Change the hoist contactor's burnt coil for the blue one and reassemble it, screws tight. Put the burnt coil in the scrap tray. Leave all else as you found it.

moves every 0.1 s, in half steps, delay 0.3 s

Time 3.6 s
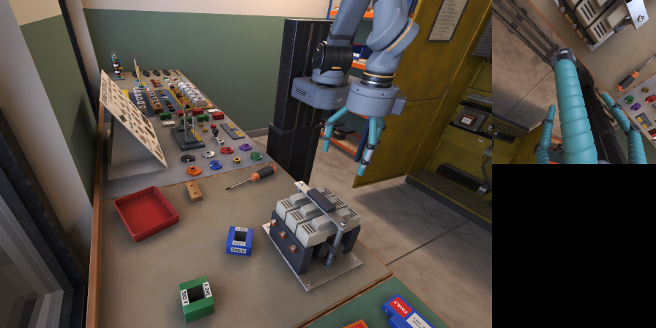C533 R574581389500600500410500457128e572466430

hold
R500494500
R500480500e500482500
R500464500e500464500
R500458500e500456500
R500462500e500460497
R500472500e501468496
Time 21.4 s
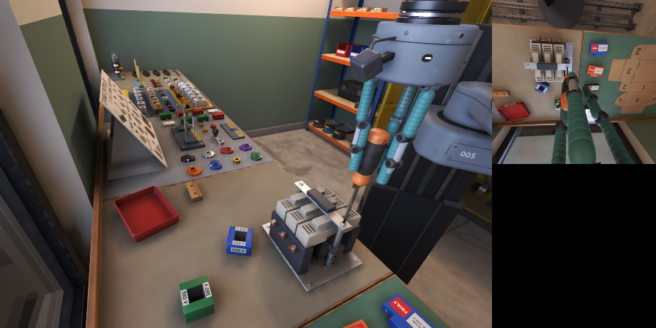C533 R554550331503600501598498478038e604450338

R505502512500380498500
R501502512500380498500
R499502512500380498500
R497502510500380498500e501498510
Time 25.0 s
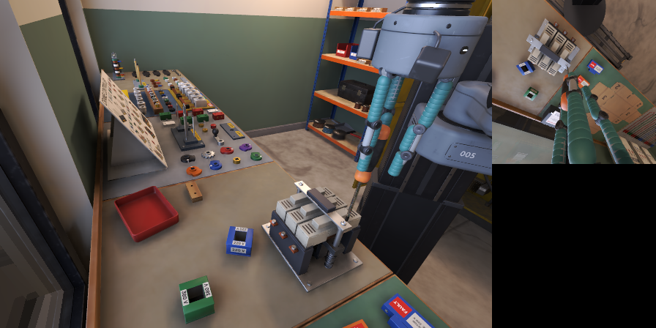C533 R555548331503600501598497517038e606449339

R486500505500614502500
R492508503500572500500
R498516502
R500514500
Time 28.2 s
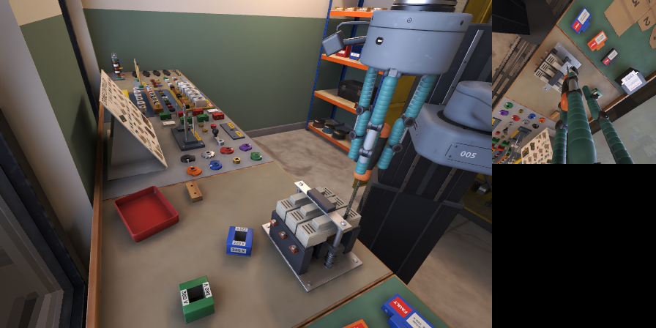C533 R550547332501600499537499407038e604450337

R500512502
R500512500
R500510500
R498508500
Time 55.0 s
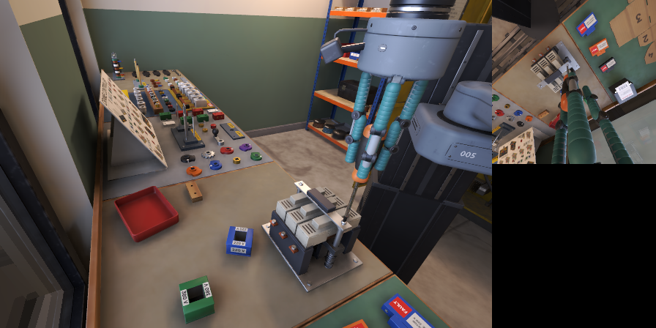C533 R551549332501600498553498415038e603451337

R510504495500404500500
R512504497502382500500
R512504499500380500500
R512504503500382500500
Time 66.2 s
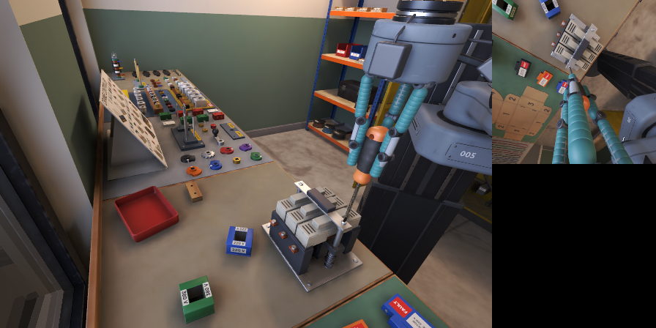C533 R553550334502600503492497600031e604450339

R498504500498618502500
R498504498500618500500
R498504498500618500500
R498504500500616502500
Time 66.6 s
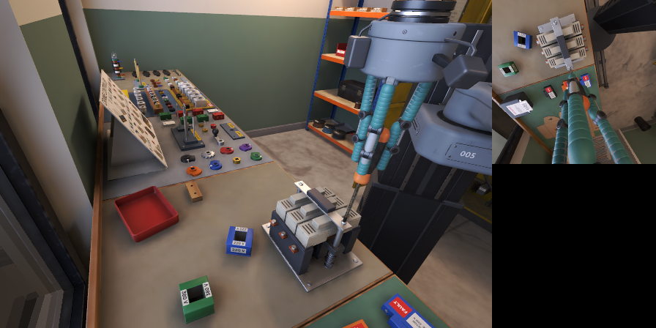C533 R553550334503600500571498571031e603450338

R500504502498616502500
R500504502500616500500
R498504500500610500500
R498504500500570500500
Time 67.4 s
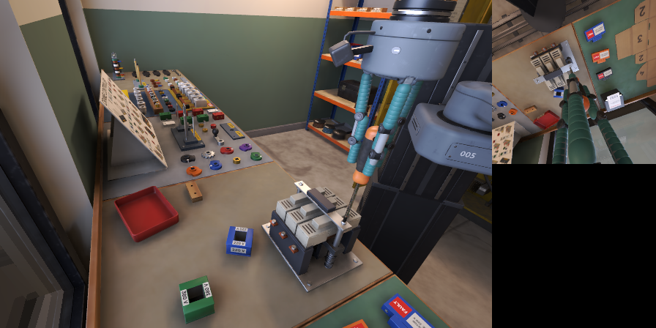C533 R553550335499600497569498428031e606450338

R498504498502406500500
R498504498502386500500
R500504500500384500500
R500504500500382500500
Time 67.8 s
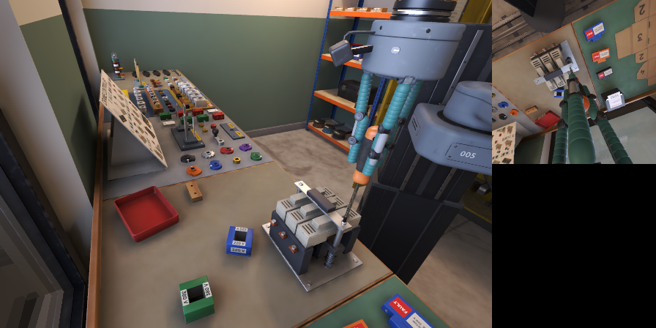C533 R553550334500600497577498436031e606450338

R500504498500384500500
R500504498500384500500
R500504498500382500500
R500504498500384498500
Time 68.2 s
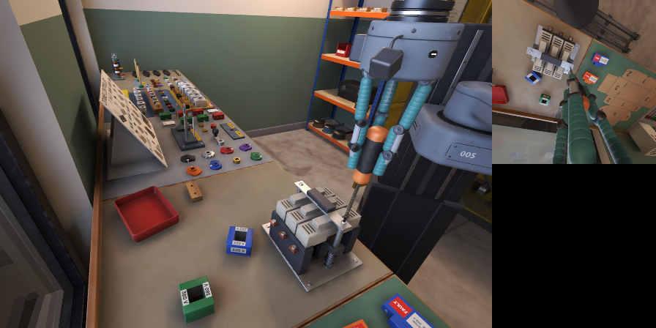C533 R553550334502600498599499514031e604450338

R500504498500384498500
R500504500500384498500
R502504500500384500500e504500498
R502504500500384500500
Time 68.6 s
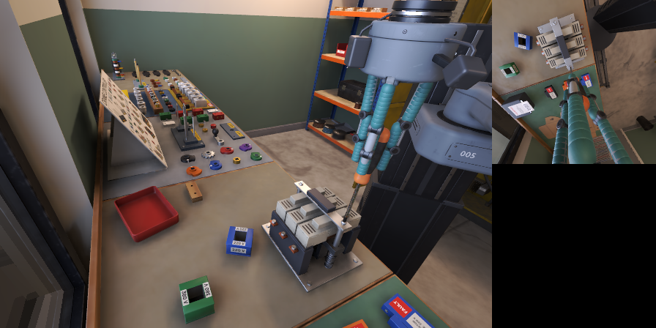C533 R553550334502600501556498583031e603450339

R502504498502382500500
R500504498502382498500
R498504500500384496500
R500504502500384498500
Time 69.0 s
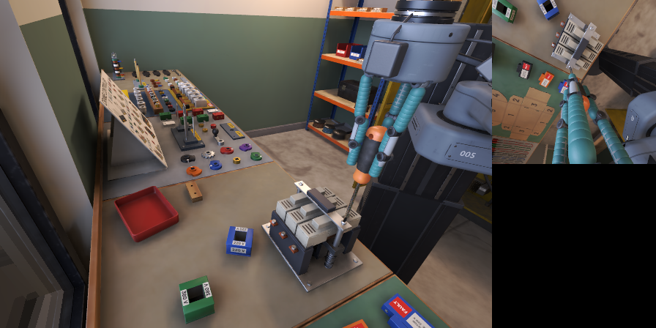C533 R553550334501600502476498597031e604449339

R502504500500384500500
R500504500502384500500
R498504500502384498500
R498504500502382498500
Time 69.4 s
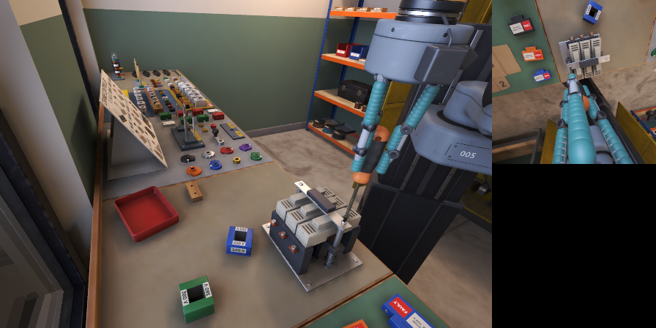C533 R553550334499600502411498546031e605449340

R500504500500384498500
R500504500500384500500e499500512
R500504500502390500500
R500504500502430500500
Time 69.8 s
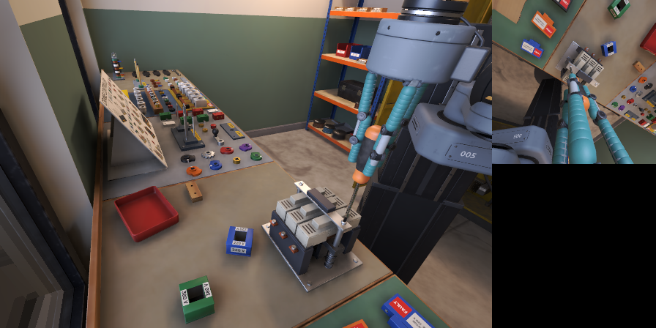C533 R553550334498600501407498464031e606448343

R500504500500472500500
hold
R500504500
hold
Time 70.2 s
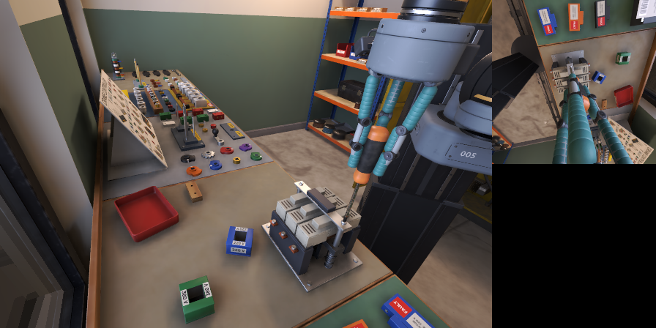C533 R553550334497600500452498412031e606448346

R500500500
R500498500
R500492500
R500486500
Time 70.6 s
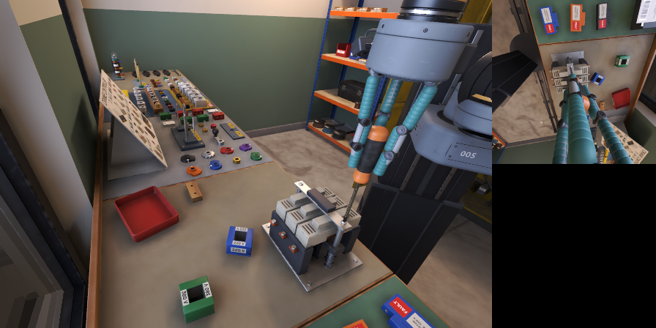C533 R553550335497600499454498411031e606448346

R500486500
R500488500500504500500
R498492504500520500500
R497496506500540498500
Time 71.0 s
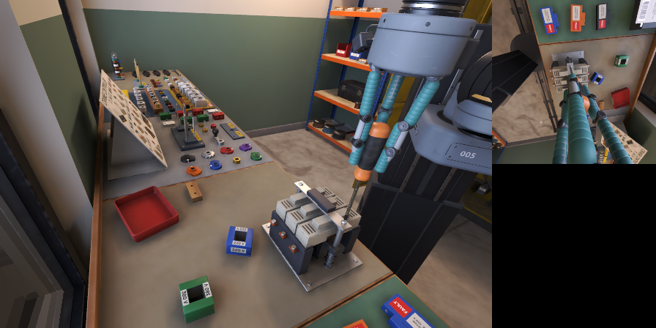C533 R553548335497600499455498411031e607448347

R493498511498562498500
R491500515496582500500
R491500517496590500500
R493500517498592500500
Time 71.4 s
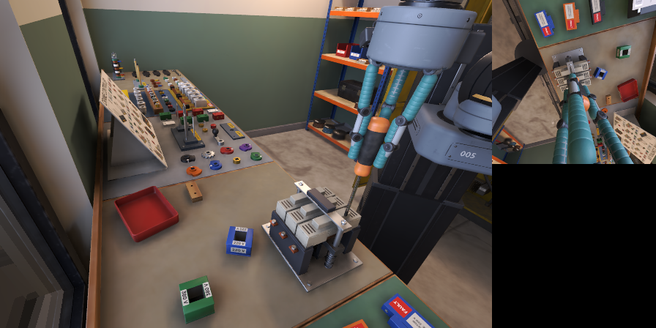C533 R552546335498600500437498422031e607448346

R491500517498592498500
R491500515498592500500
R491500515498592500500
R491498517498594500500
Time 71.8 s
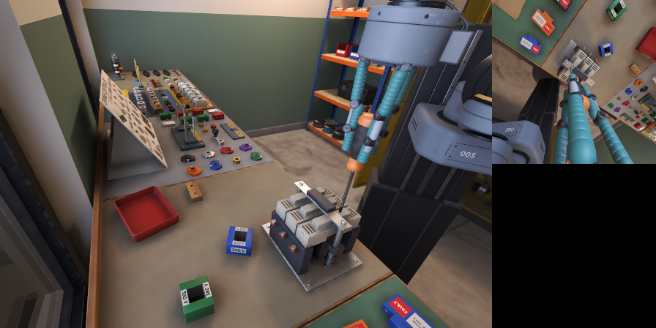C533 R551547339497600499403497478031e606448345

R491498517496594498500
R491500517496592498500
R491500517498592500500
R493500515498592500500
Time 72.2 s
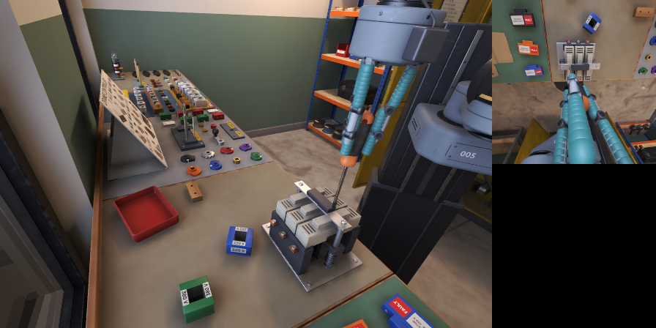C533 R549546342497600499411498545031e605449344

R493500515498592500500
R491500517498592500500
R491500517498594498500
R491498517496592498500
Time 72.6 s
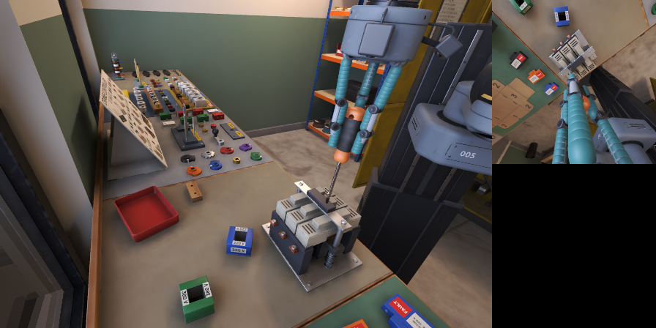C533 R547546346498600499459500591031e603449344

R493498517496592500500
R491500517498592500500
R491500515498592498500
R491500515498592498500
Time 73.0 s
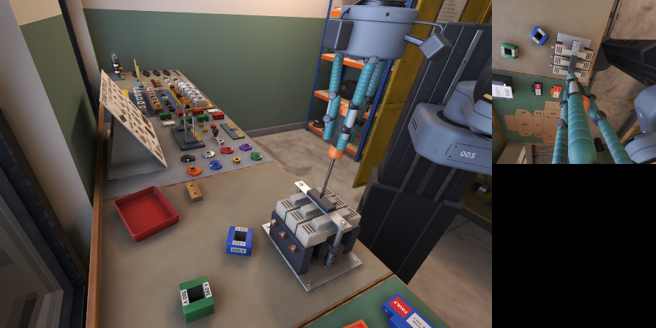C533 R545546349498600498527502596031e600449344

R491500517498594500500
R493498517498592500500
R493498517498592498500
R491500515498592498500
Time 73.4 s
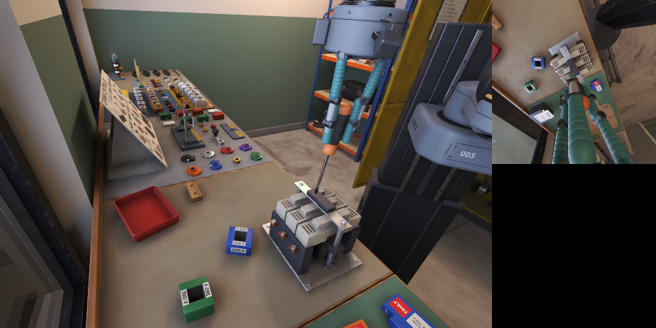C533 R543546353498600498582503558031e598450345

R491500517498594498500
R491500517498594498500
R491498517498592498500
R491498515498592498500
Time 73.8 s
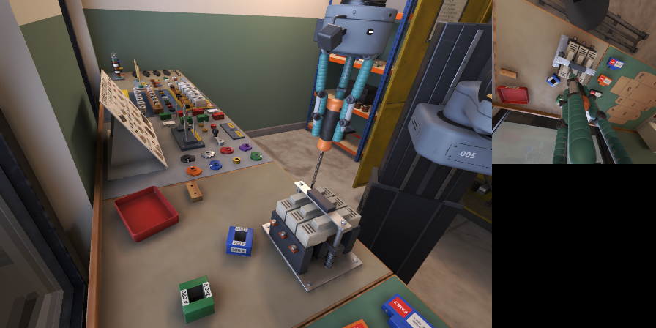C533 R542546356498600498600502493031e596450346

R491500515500592498500
R493500515500590498500
R495500512498574498500
R497500510498554500500
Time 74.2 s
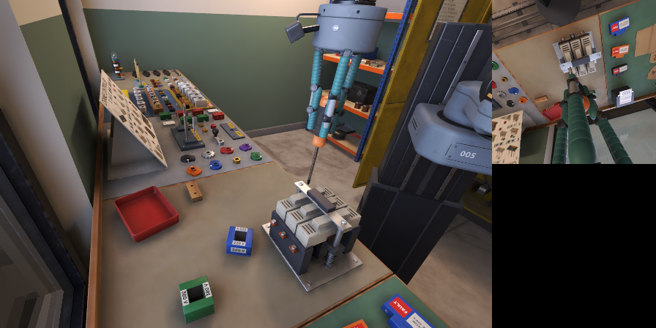C533 R540546360498600497572499431031e594451347

R497500506500528500500
R498498500500510500500
hold
hold
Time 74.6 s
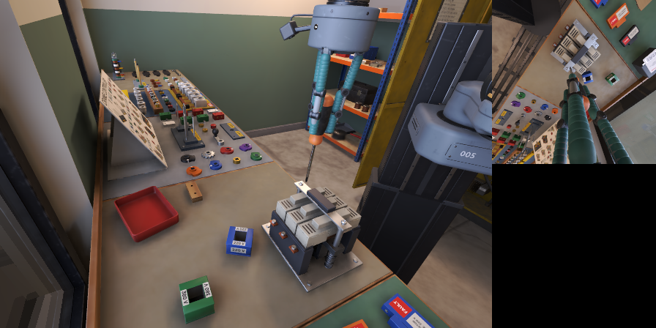C533 R539546362498600497531498405031e593451348

R499502510500520500500
R496504518500542500500
R494508521500546500500
R495512516500536500500
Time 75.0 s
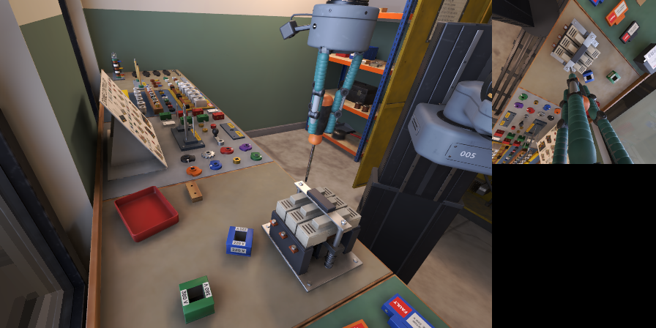C533 R539546362498600497528498404031e592451348

R499508508500520500500
hold
hold
R498502498500500500500
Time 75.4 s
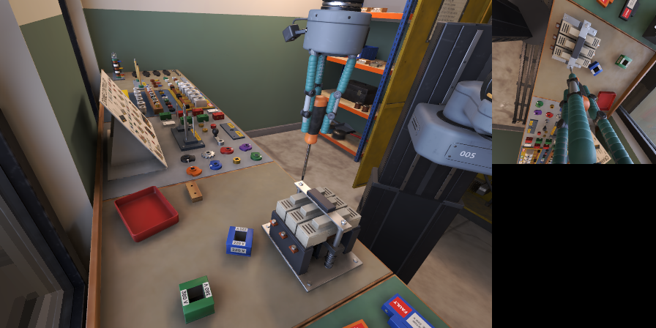C533 R538548366498600498498498400031e591452350

hold
R498502498
R500504498
R500508498
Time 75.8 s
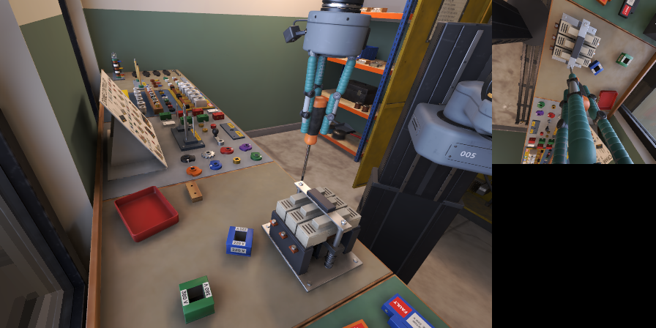C533 R537549366498600498497498400031e590452350

R500512500
R500510502
R500508500
hold
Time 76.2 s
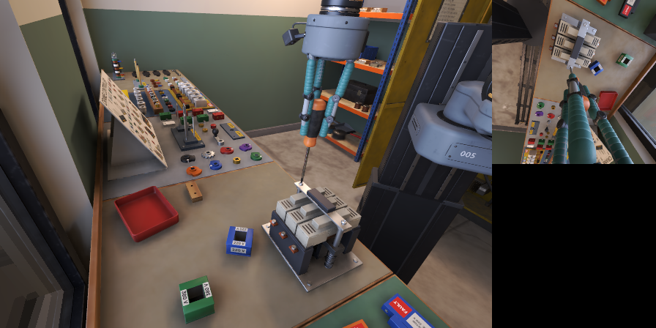C533 R537550366498600498497498400031e590453350

hold
R500506500500452500500
R500506500500402500500
R500506500500380500500
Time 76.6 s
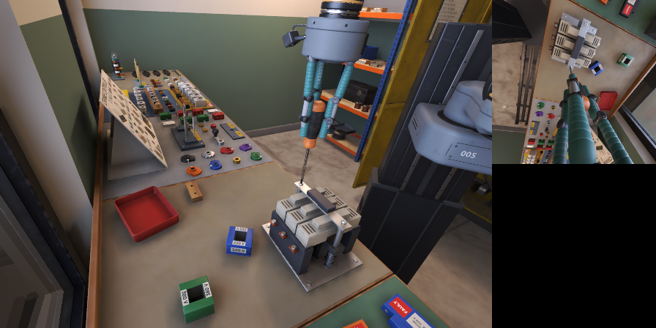C533 R537550366498600498497498400031e589453350

R500504498500378500500
R500504498500378498500
R498504498500378498500
R500504498500380498500
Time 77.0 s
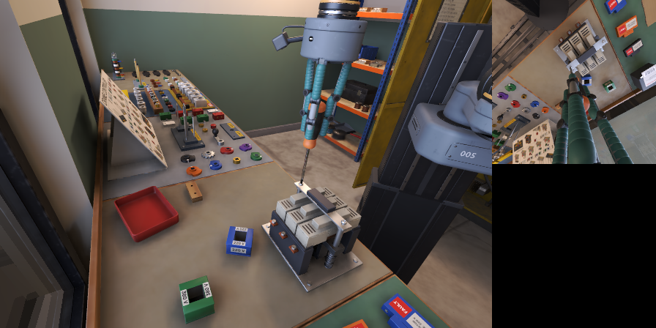C533 R537551366499600497560498420031e588452351

R502504498500380500500
R502504498500378500500
R500504498500378498500
R500504500500380498500
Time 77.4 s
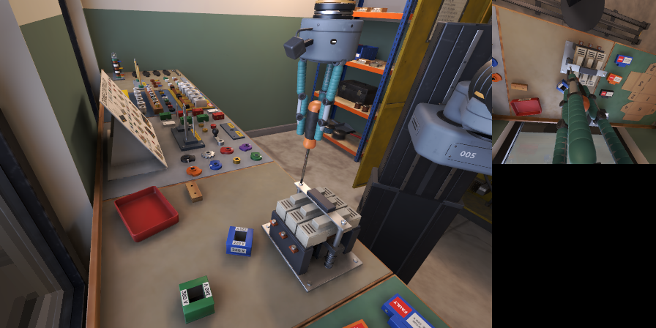C533 R537551366502600498600498496031e586452351

R500504500500380498500
R502504500500378500500
R502504500500378500500
R500504500500378498500e504500496
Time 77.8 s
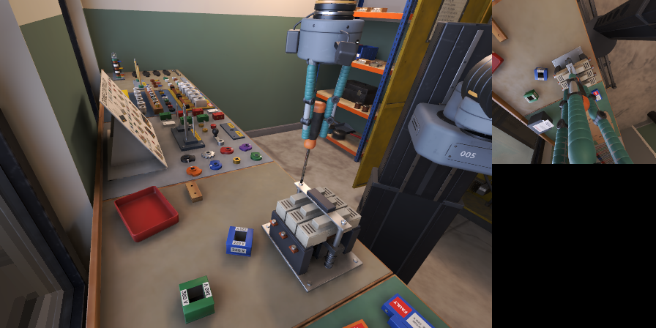C533 R537551365503600500566498575031e586452351

R500504500500378498500
R500504498502378498500
R502504500502380500500
R500504500500378500500
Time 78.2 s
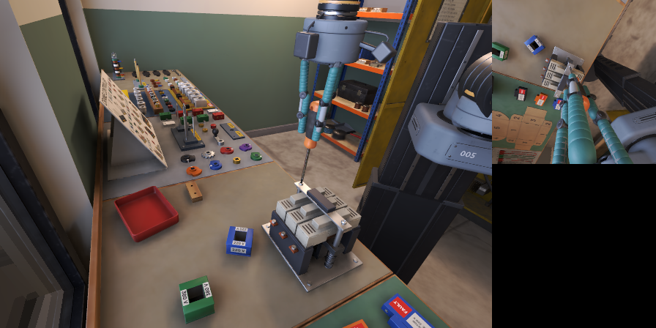C533 R537551366502600502483498598031e587451351

R500504502500380498500
R498504500502380498500
R500504500502388500500
R500502500500434500500
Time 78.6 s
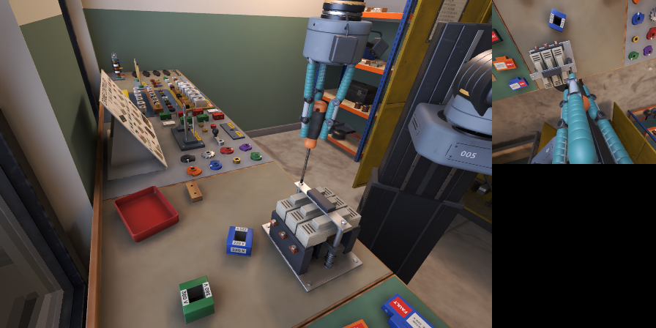C533 R538551365499600503413497549031e589450351

R500498500500488500500
R498492500500524500500
R500486500500544500500
R500488500500574500500
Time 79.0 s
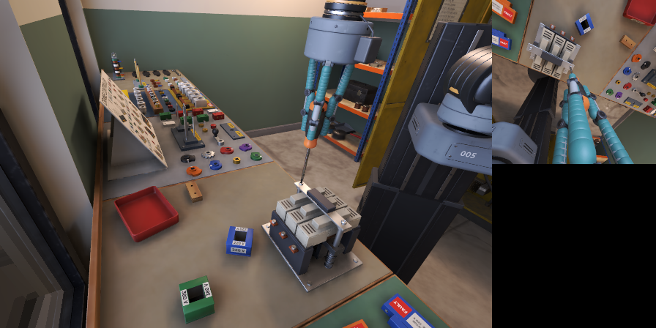C533 R538551366497600502401497490031e591449353

R500496500500604500500
R500500498500616500500
R500500498500620502500
R500500500500620502500
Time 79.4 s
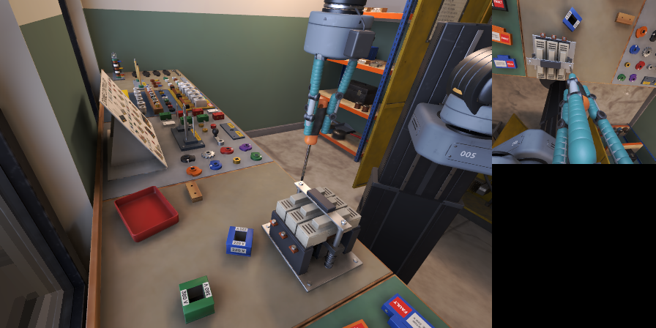C533 R538548366499600503405498532031e591449352

R500500500498622502500
R498500500498620500500
R498500500500622500500
R498500500500622500500
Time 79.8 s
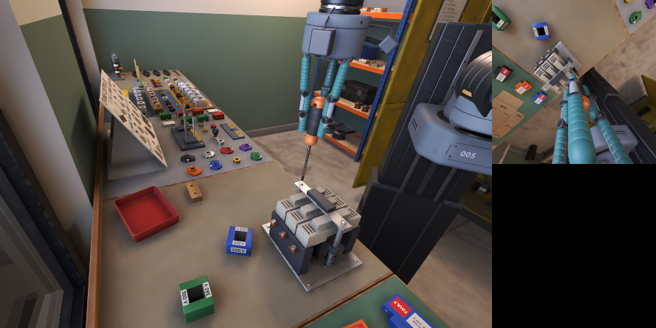C533 R538549365501600503465498594031e589450351

R500500500500622502500
R500500500500620502500
R500500500500620502500
R498498500500622502500
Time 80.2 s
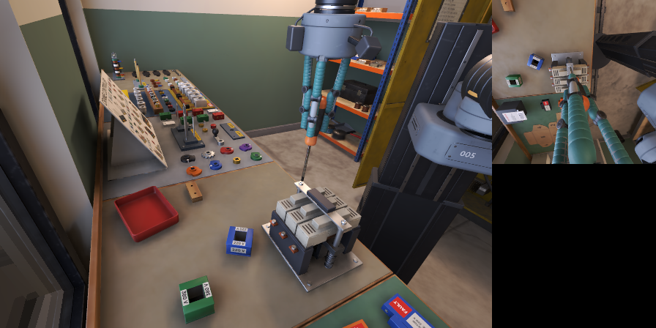C533 R537549365503600501552498586031e587451351

R500498500500622500500
R500500502500620500500
R500500502500620500500
R500500502500622502500
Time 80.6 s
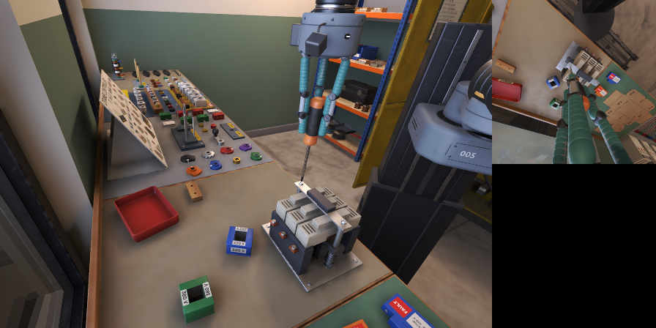C533 R537549365502600498599498513031e587452351

R500500500500622502500
R502500500500622500500
R502500500500612500500
R500508502500570500500
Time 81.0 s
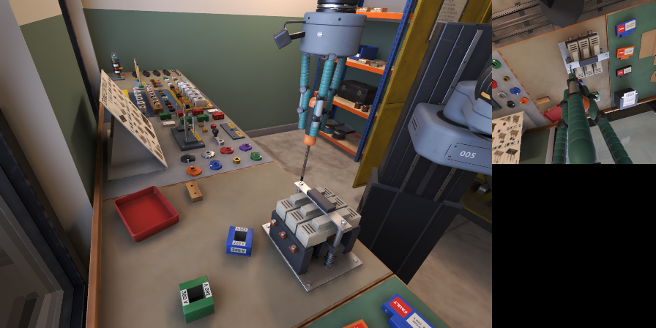C533 R537549366500600497572498431031e588452351

R500516500500526500500
R500514500500506500500
hold
hold
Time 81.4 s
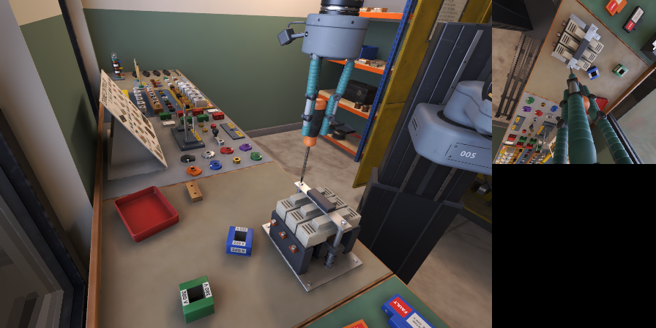C533 R537550366498600497516498401031e590453350

R500504500500452500500
R500504500500404500500
R498504498500384498500
R498504498502382498500
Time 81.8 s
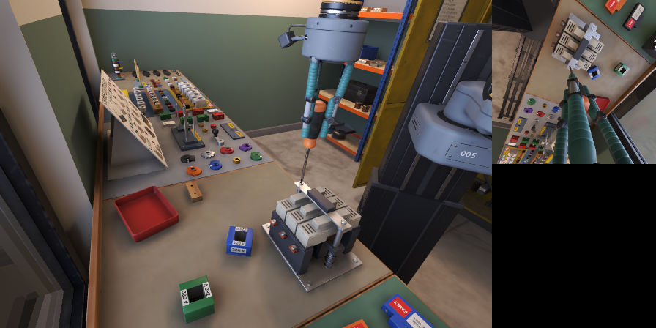C533 R537551366498600497518498402031e589453350

R500504498500382500500
R502504498500382500500
R502504498500382500500
R500504498500382498500
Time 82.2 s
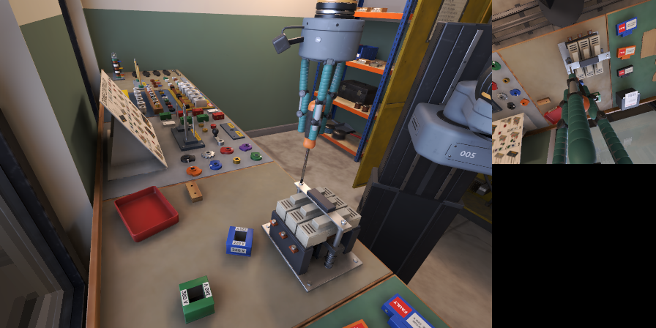C533 R537551366501600497585498447031e587453351

R500504498500382498500
R500504498500382498500
R502504500500382498500
R502504500500382498500
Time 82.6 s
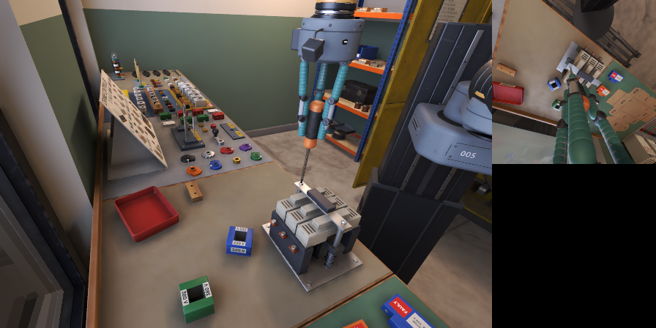C533 R537551366503600499596498529031e587452351

R502504500500382498500
R502504500500382498500
R502504500500382498500
R500504500502382498500
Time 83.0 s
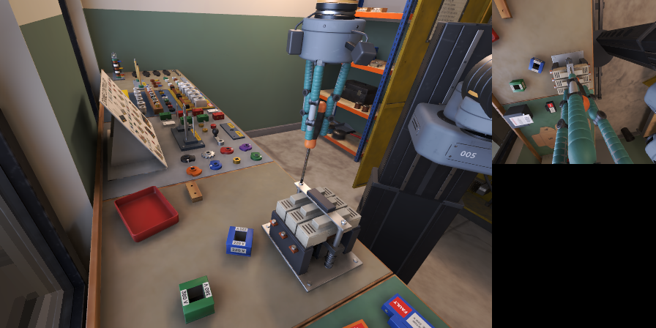C533 R537550365502600501540498591031e587451351

R500504500502382498500e506500497
R500504500502382498500
R502504500502382498500
R500504502500382500500
